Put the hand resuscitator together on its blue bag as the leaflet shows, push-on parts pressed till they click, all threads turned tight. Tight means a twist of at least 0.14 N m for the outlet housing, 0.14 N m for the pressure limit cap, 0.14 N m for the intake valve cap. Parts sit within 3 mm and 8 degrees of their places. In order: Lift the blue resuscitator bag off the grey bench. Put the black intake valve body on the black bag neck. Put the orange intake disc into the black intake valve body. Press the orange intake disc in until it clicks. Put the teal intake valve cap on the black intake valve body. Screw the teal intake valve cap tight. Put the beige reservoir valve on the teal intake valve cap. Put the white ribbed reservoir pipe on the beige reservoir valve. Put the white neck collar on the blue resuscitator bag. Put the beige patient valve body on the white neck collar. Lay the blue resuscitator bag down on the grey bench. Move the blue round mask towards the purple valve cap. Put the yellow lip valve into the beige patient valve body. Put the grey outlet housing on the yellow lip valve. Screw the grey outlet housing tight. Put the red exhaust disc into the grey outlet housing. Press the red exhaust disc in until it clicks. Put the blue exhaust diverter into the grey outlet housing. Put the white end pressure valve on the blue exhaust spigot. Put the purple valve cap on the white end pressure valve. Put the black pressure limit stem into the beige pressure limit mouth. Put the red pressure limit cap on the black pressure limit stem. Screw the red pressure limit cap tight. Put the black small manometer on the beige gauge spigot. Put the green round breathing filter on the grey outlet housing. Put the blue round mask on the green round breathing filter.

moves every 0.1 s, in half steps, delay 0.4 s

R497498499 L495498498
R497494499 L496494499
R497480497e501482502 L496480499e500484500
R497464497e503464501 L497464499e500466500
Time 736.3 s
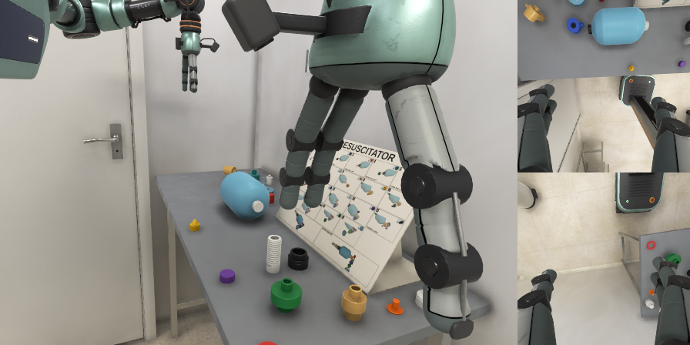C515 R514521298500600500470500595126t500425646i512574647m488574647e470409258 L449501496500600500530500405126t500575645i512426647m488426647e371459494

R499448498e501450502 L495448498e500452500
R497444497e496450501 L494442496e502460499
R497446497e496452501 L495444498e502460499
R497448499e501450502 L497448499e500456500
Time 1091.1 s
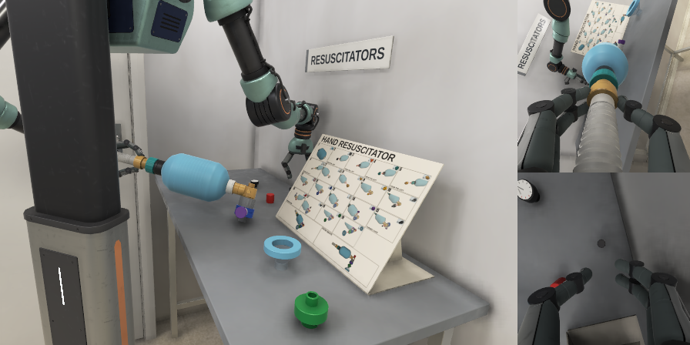C515 R537578541495599512599503517031t500475645i512523647m488523647e506510461 L404561500598520495480591463032t500524644i512475646m488476645e324502443

L498498494511502496500
R496498501
hold
hold
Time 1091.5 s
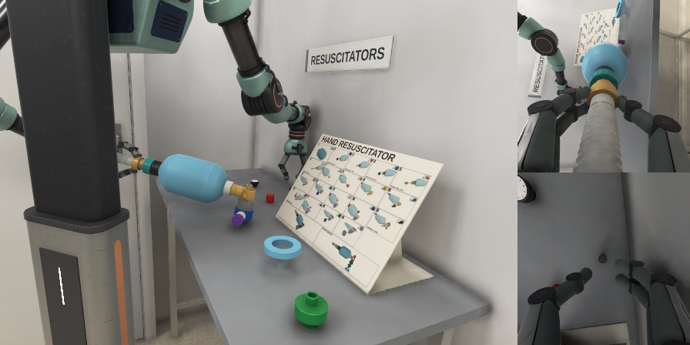C515 R535580548499600502596500528031t500475645i512523647m488523647e502506476 L404561497598516492483598487032t500525644i512476646m488476645e325502443

hold
hold
R497510499
R495524498
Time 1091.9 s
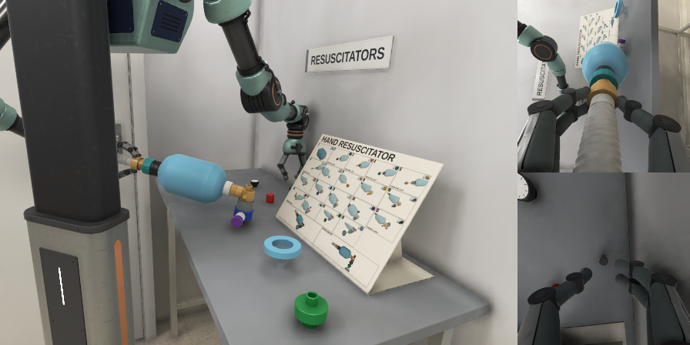C515 R535580549500600500595500530031t500475645i512523647m488523647e501504479 L403561496599515492484598491032t500524644i512475646m488476645e325502443

R494540496
R497548497
R499542498
R499524498
R499510498
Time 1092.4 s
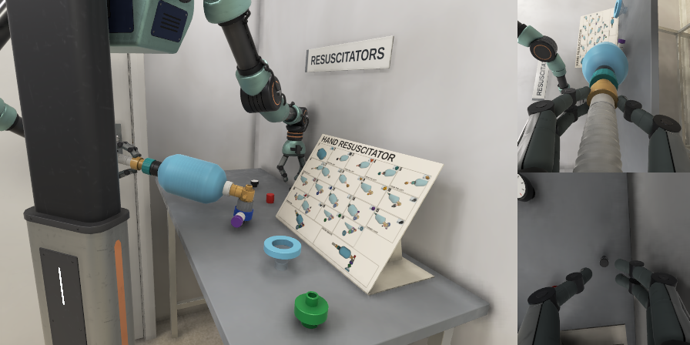C515 R534583549500600500595500530031t500475645i512523647m488523647e501504480 L403561496598515492484598491032t500524644i512475646m488476645e325502443

hold
hold
hold
hold
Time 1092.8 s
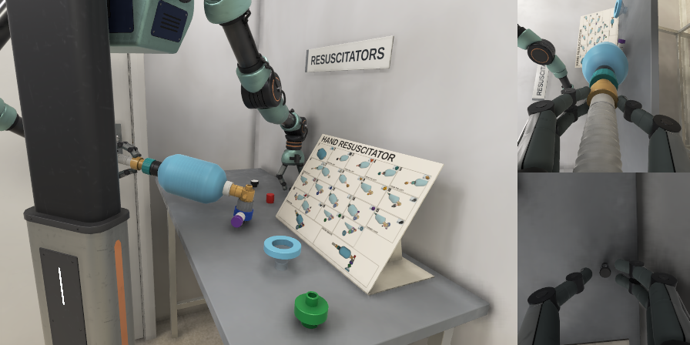C515 R534591549500600500595500530031t500475645i512523647m488523647e501502483 L403561497598515492484598491032t500524644i512475646m488476645e325502443

hold
Rt500504500i500495500m500495500
hold
Rt500504500i500495500m500495500
Rt500504500i500495500m500495500
Rt500504500i500495500m500495500
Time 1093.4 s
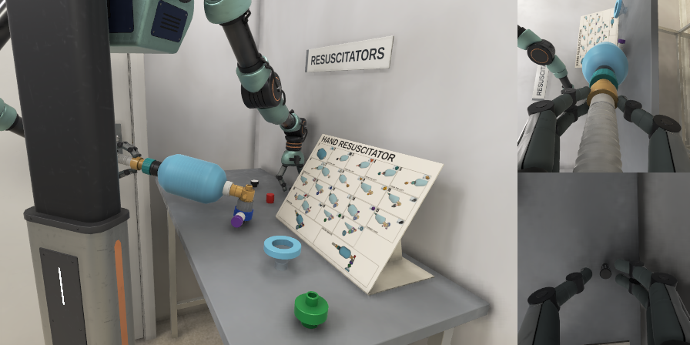C515 R534592549500600500595500530030t500476645i512523647m488523647e501501483 L403561496598515492484598491032t500524644i512476646m488476645e325502443

Rt500504500i500495500m500495500
Rt500504500i500495500m500495500
Rt500504500i500495500m500495500
Rt500504500i500495500m500495500
